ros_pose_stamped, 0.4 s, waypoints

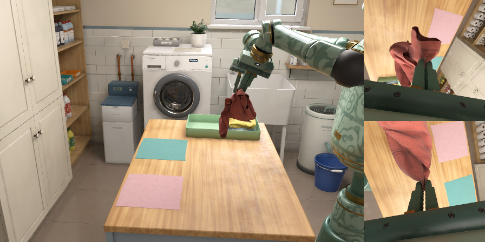R 527 -129 398, 28 26 -92, 96 -5 28, 6. L 531 96 471, 34 -22 -92, 94 2 34, 3. Base. Camera 668 1228 778, 6 -93 -36, -100 -7 1
right_pose: {position: {x: 0.5265, y: -0.1285, z: 0.3982}, orientation: {x: 0.696, y: 0.691, z: 0.197, w: 0.007}}
right_gripper: {position: 0.0057}
left_pose: {position: {x: 0.5313, y: 0.0963, z: 0.4708}, orientation: {x: 0.699, y: 0.685, z: 0.046, w: 0.200}}
left_gripper: {position: 0.0029}
base: {forward: 0.0000, left: 0.0000, turn_left: 0.000}

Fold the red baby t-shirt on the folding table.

right_pose: {position: {x: 0.5224, y: -0.1168, z: 0.3421}, orientation: {x: 0.693, y: 0.686, z: 0.218, w: -0.046}}
right_gripper: {position: 0.0069}
left_pose: {position: {x: 0.5262, y: 0.0794, z: 0.4740}, orientation: {x: 0.699, y: 0.681, z: 0.030, w: 0.214}}
left_gripper: {position: 0.0018}
base: {forward: 0.0000, left: 0.0001, turn_left: 0.000}
